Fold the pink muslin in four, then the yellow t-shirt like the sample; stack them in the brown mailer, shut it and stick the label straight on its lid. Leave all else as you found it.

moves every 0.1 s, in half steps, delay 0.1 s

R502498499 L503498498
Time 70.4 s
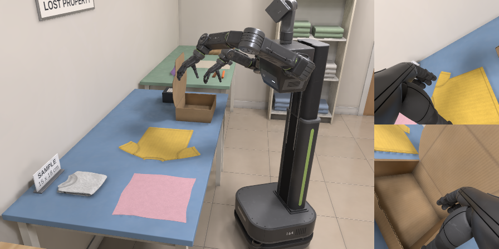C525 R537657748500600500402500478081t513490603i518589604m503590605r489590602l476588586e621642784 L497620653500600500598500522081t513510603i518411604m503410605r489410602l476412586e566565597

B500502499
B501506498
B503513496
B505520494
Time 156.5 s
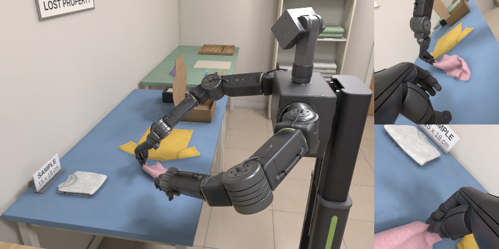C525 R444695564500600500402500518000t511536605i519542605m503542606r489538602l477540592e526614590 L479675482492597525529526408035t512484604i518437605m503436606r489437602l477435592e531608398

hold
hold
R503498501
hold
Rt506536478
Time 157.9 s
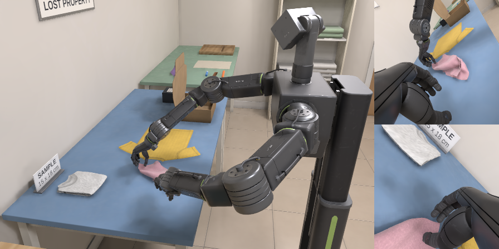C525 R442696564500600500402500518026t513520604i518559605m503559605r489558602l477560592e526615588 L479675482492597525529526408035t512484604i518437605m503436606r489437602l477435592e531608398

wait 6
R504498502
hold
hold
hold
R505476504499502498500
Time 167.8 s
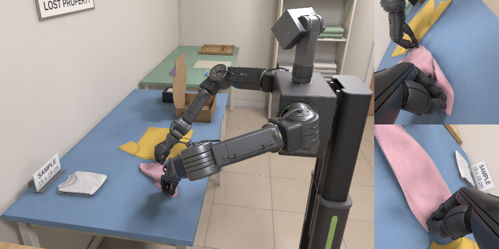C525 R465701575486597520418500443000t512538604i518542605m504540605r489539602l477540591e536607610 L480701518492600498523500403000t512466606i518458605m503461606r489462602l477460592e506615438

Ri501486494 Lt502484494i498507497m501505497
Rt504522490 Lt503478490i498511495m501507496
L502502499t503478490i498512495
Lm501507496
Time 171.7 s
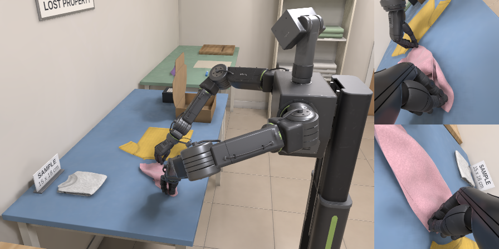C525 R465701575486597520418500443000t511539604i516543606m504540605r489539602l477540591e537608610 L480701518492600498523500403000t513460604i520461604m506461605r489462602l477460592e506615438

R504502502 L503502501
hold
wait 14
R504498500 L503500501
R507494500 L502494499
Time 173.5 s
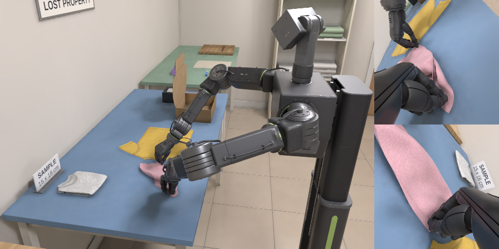C525 R466701575486597520418500443000t511539604i517543606m504540605r489539602l477540591e537608610 L480701518492600498523500403000t513461604i520461604m506461605r489462602l477460592e506615438

R509488499e508498509 L503488498
R509482499e509496511 L505482497
R512478500e510496513 L508478498
R512478500e509494511 L508478498
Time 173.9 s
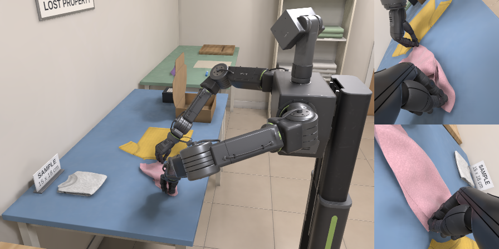C525 R467699575486597520418500443000t511539604i517543606m504540605r489539602l477540591e538607612 L480700518492600498523500403000t513460604i520461604m506461605r489462602l477460592e506614437

R510478501e509496511 L505478497
R509480499e508494509 L505480497
R509482499t502502499i501496499m500500499r500503500l500503500e508496509 L505482497t500503501i498497501m497497500r500496500l500496500
R508484498t501499499i501498499m499501500l500504500e507500508 L503484498
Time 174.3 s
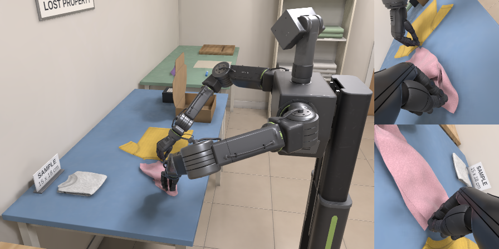C525 R468696575486597520418500443000t511539604i517543606m504540605r489539602l477540591e541606615 L480696517492600498523500403000t513460604i520461604m506461605r489462602l477460592e506612435

R506490499t500499499i501498499m499501500 L503490498t499503500i499497501
hold
Rt501503499 Lm499499501
Rt501505499i501500500m500499500 Lt500501500i500501500
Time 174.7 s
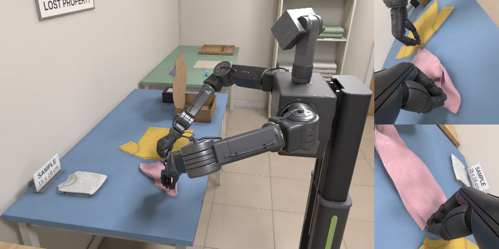C525 R469694575486597520418500443000t511535604i518541605m503542605r489542602l476544591e542606616 L481694517492600498523500403000t511461603i519458606m503459605r489458602l477456592e506611434

Rt501505498
Rt501503499 Lm500499500
Rt501502499i500501500 Lt500500499
Rt501503499m501499499
Lt500499499i500501500
hold
Rt501504499
hold
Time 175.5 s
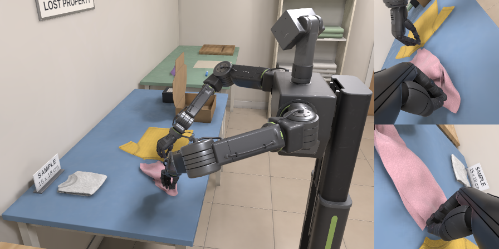C525 R469694575486597520418500443000t512535604i519541605m504541605r489542602l476544591e542606616 L481694517492600498523500403000t511461602i519459605m502458605r489458602l477456592e506611435

Lt500499500
Lt500500499
Li501499500
hold
hold
Lt500499500
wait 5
Lt500500499
hold
hold
Rt500503498 Lt499499500
Li501497501
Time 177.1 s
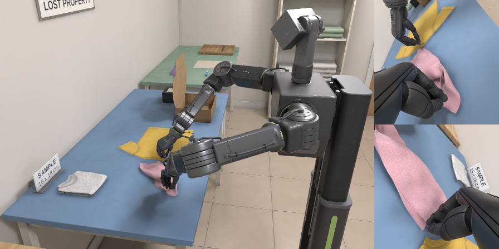C525 R469694575486597520418500443000t511535604i519541605m504541605r489542602l476544591e542606616 L481694517492600498523500403000t510462602i519460605m502457606r489458602l477456592e506611435

Rt500504498
Rt501505499 Li502497501
R498498497499502498500t500502500i501503501m500501500r500503501l500502501 L503498501502502499500t500504500i501495501m499497500r500496501l499496500
R496498493496504498500t500495500i501509501m500506500r500507501l499506501e493504492 L504498502501506497500t499514502i502487503m499489501r500492500l499492500
R492498491491506496500t500490500i501510501m500510501r501507500l501506500e492504491 L503500505501510497500t499521502i501481502m500485501r500484500l500486500
R490500487487506494500i500510500m500509500r501507500l501507500e489504486 L502500508502512496500t500517501i500483501m500486500r500488500l501487500e492490518
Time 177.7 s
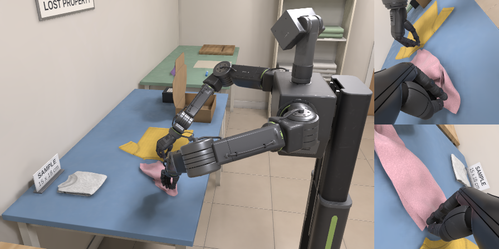C525 R468694575487597519417500444000t511534604i519544606m504543605r489545602l476546592e541606615 L481694517493600498522500402000t510466602i521456606m502453606r489454602l476452592e506610435

R488500488487506494500i499508499r500505500l500505500e486504485 L500500507502514496500t501509500i499492499m501492499r500491500e497504511
R487500487486506492500i499505499l500504500e486508485 L502500508502516496500i499493498r500496500l500495500
R488500488484508493500t501500500i499502499e486504485 L501500506501518495500t501501500i498497498
R492502491484508493500e491508489 L502498508503518493500t501500501i498499499m501500500
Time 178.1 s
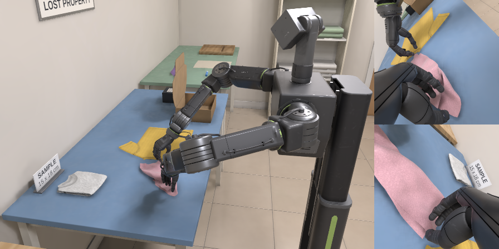C525 R466694573492599512415499447014t511525604i518553606m504552605r490552602l477554592e540607614 L481695519495600500514500401030t510482604i520441607m502440606r489441602l477439592e505610437

R493502492484508493500e491508489 L501500506503516493500t501499501
R497504495484508493500t501501501i500499500e496508493 L503502505504516495500
R498512497488506495500 L503510505502514496500t501499500
R501522497e499526494 L505520504t501499500i499501499
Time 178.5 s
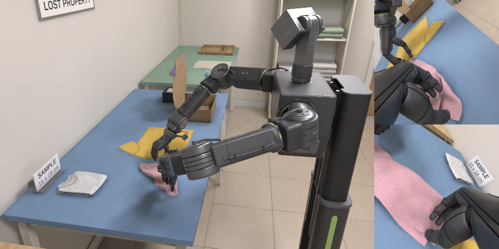C525 R464695571497600502413498451014t512526604i518553605m504552605r489552602l477555592e539608612 L481695520499600502503502400030t511482604i518439606m503440606r489440602l477438592e506615437

R502528499497502499500e501534495 L505528504502504499500
R503528498e501536495 L504530502t501500500
R504520500 L503522501
hold
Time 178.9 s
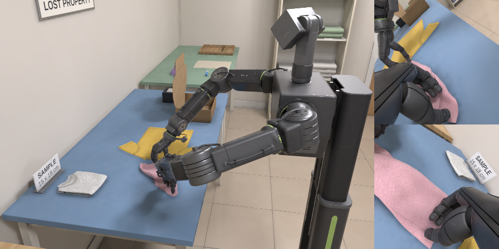C525 R464699571498600499412498453013t513527605i518552605m504552605r489552602l477555592e539612612 L481699521500600503499503400029t512481604i517441605m503440606r489440602l477438592e507620438

hold
hold
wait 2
R502500499
hold
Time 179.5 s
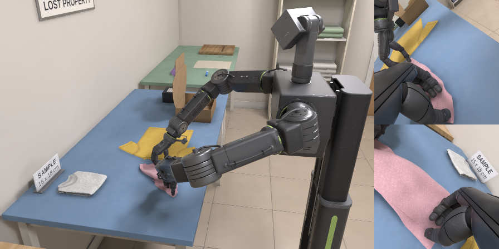C525 R464701571498600499412498453013t513527605i518552605m504552605r489552602l477555592e539614612 L481701521500600503499503400029t512481604i517440605m503440606r489440602l477438592e507621439

R503502498 L502498499
hold
R503502498t499500499
hold
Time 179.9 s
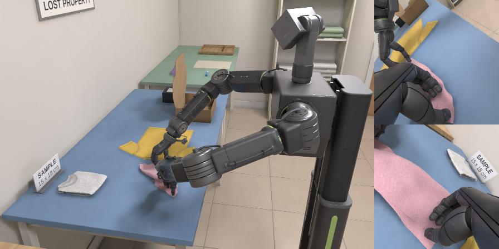C525 R464701571498600499412498453013t513527605i518552605m504552605r489552602l477555592e539614611 L481701521500600503499503400029t512481604i517440605m503440606r489440602l477438592e507621439

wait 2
Rt500499500
hold
Rt500499501i500501500
hold
Rt500493501i500507500m500507500r500506500l500506500
R501502497t500485500i500512500m500512500r500512500l500510500
R498502497t500477499i500516500m500514500r500516500l500512500
R497502495t500476498i500513500m500513500r500513500l501511500
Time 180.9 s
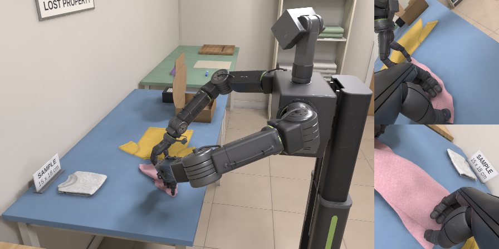C525 R464701571498600499412498453024t513522604i518558605m504558605r489558602l477560592e539614611 L481701521500600503499503400029t512481604i517440605m503440606r489440602l477438592e507621439

R497502495t500481498
R497502495t500488499l500504500
R497502495t500495500i500499500m500499500
R497502495t500511502i500495500m500497500r500494500l499495500
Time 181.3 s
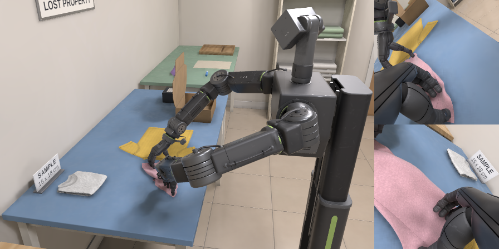C525 R463701570498600499412498453059t513499603i518571605m504570605r489571602l477571592e538614610 L481701521500600503499503400029t512481604i517440605m503440606r489440602l477438592e507621439

R497502495t501523500i499490499m500495499
R497502495t501532498i499487498m500493499
R496504493t501524497m500494499r500496500l500497500
R496504493t500491501i501510501m500506501r500506500l501505500
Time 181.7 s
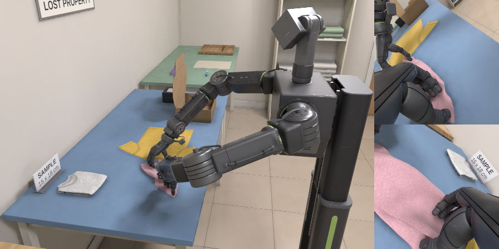C525 R462701570498600499412498453034t513516604i517561604m504565604r489565602l476566592e537615609 L481700521500600503499503400029t512481604i517440605m503440606r489440602l477438592e507621439

R496502493t499479502
R497502495t499476501i501512501m500508501
R500504496t500482500i500504500m500503500l500503499
Rt500488499
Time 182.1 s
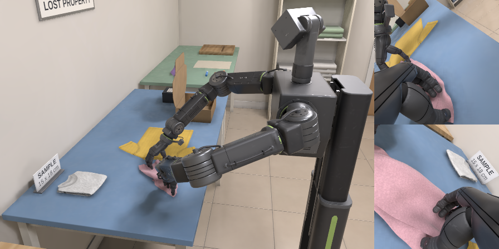C525 R460701569498600499412498453049t512509604i518570605m504571605r489571603l477571592e536615608 L481701521500600503499503400029t512481604i517440605m503440606r489440602l477438592e507621439

hold
R503502501t501498500l500501500
Rt501500500
Rt501502500
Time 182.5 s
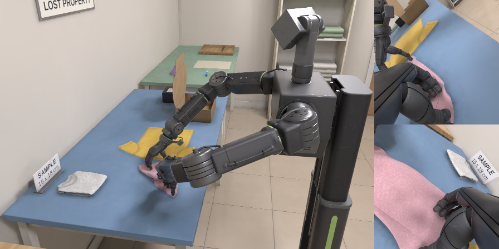C525 R460701569498600499412498453059t512499604i518571605m504571605r489571602l477573591e536616608 L481701521500600503499503400029t512481604i517440605m503440606r489440602l477438592e507621439

Rt501504500
Rt501505501
R504502500t501497500i500508500m500508500r500508500l500505499
R509502499t501490500i500513500m500513500r500514500l500509497
R512502500t501487498i500510500m500513500r500514500l500509496
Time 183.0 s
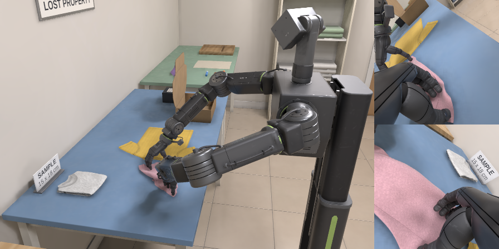C525 R460701569498600499412498453063t513500604i518576606m503576605r489576603l477577591e536616608 L481701521500600503499503400029t512481604i517440605m503440606r489440602l477438592e507621439

R514502501t501489498i500506500l500507497
R514502501t501494498i500504500m500505500
R516500500
R516500500t500500499
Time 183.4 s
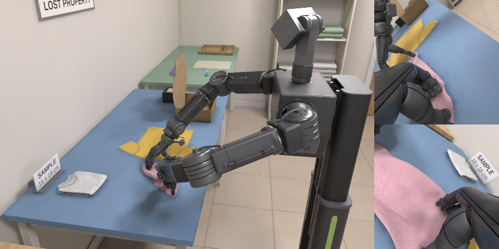C525 R462701569498600499412498453081t514489603i518586605m503586605r489587603l477584588e537615609 L481701521500600503499503400029t512481604i517440605m503440606r489440602l477438592e507621439

R516500500t500501500
R513500499t500502501m500501500
R509502499t501503501
Rt500504501
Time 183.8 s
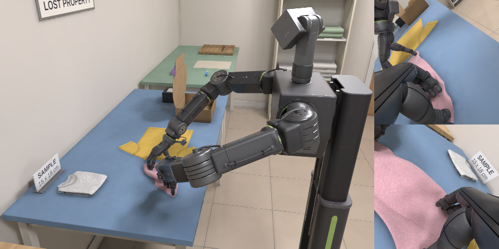C525 R464701569498600499412498453081t513490603i518585606m503588605r489587603l477585587e538615610 L481701521500600503499503400029t512481604i517440605m503440606r489440602l477438592e507621439

Rt500504501m500499500
Rt500505501
R503502498t500506501
Rt500505500m500499500
Rm500498500
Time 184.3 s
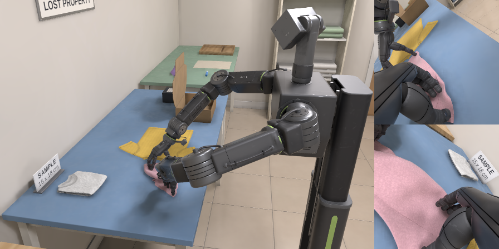C525 R464701569498600499412498453080t513494604i518585606m503587605r489587603l477585587e538615610 L481701521500600503499503400029t512481604i517440605m503440606r489440602l477438592e507621439

Rt500502500m500499500
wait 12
Rm500500501
hold
hold
Rm500499500
hold
L502502499
hold
Rt501502500 L502504499
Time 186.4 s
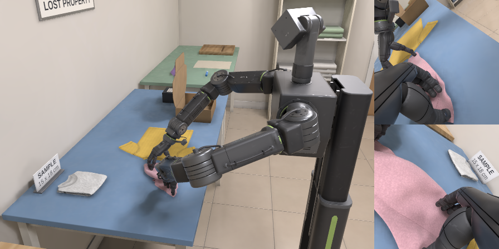C525 R464701569498600499412498453079t513495603i518585606m503586605r489587603l477585587e538615610 L481701521500600503499503400029t512481604i517440605m503440606r489440602l477438592e507621439

hold
hold
Lm500501499
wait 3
Lt500504500i500496500m500495500r500495500l500496500
L502502496t500511500i500490500m500490500r500490500l500491500
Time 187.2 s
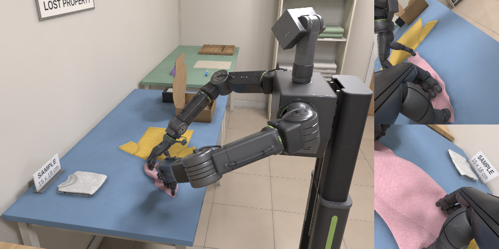C525 R464701569498600499412498453078t513496603i518585606m503587605r489587603l477585587e538615610 L481701521500600503499503400028t513481604i517440605m503441605r489440602l477438592e507621439

L503504493t500515500i500489500m500489500r500489500
L503502489t500515500l501495500
L503504486t501512500l500496500
L503504486
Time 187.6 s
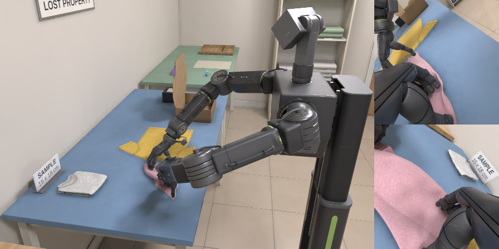C525 R464701569498600499412498453078t514496603i518585606m503587605r489587603l477585587e538615610 L481701520500600503499503400049t512491604i517430605m503430605r489429602l477429592e507621438

L503504486
Rt498500500 Li501499501
Rt497500500m500500499 Ll500499499
hold
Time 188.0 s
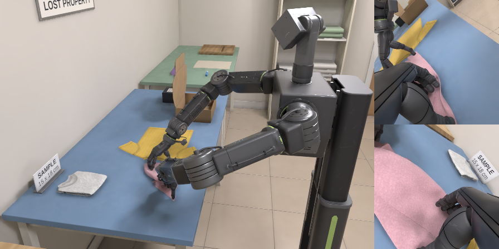C525 R464701569498600499412498453077t516496603i518585606m503586605r489587603l477585587e538615610 L481701519500600503499503400052t513493604i517428605m503429605r489428602l477426592e508621437

Rt496500500 Li500501500l500501500
Ll500501500
Rt495500500m500500501 Lt500497500m500501500r500505500l500505500
Lt500491500i500503500m500502500
Lt500490500l500503500
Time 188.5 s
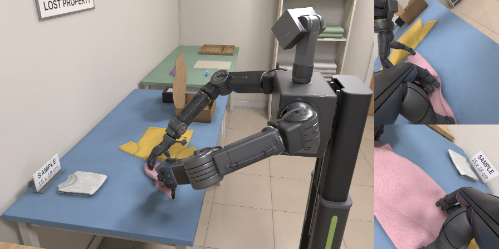C525 R464701569498600499412498453077t515496603i518585606m503586605r489587603l477585587e538615610 L481701519500600503499503400052t513493604i518428606m503429605r489429602l477428592e508621437

Rt496501500 Lt500494500m500503500r500503500l500503500
Li500502500r500503500l500504500
Lm500503501r500504500
Lt500499500i500502500l500503500
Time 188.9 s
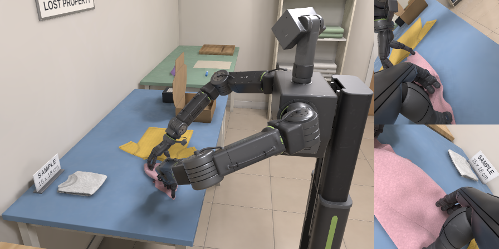C525 R464701569498600499412498453077t513496603i518585606m503586605r489587603l477585587e538615610 L481701518500600502499502400042t512486604i518431606m503432605r489435602l477433592e508621437

Lm500502500r500502500
Li500502500r500502500l500502500
hold
Lm500501500
Rt498500500 Lt501500500
hold
hold
hold
hold
Rt498501500m500501499
hold
hold
hold
Rt499501500m500499501
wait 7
R502500499 L503500498
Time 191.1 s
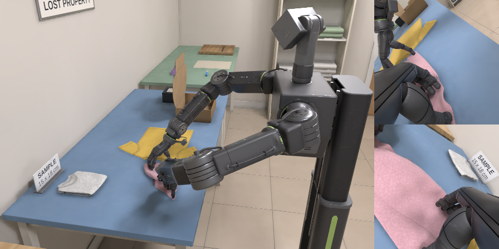C525 R464701569498600499412498453077t513496603i518585606m503587605r489587603l477585587e538615610 L481701518500600503499503400040t513486604i518432606m503435605r489439602l477437592e508621437

R502496499 L503496498
R502492499 L503492501l500501500
R503488498 L503488501r500501500
Rt500499501 Lm500501500
Rt500497501
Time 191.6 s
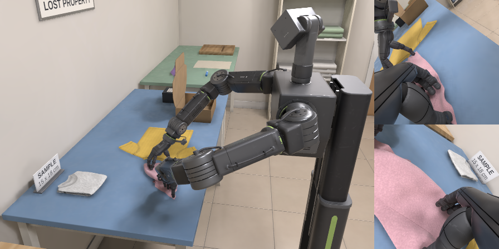C525 R464701569498600499412498453076t512497603i518585606m503586606r489587603l477585587e538614611 L481700518500600503499503400039t513486604i518433606m503435605r489439602l477438592e508620436

Rt501496501 Lt499506500i500497500m500494500r500490500l501491500
Lt499507500i500496500m500493500r500489500l500489500
hold
Lt500503500
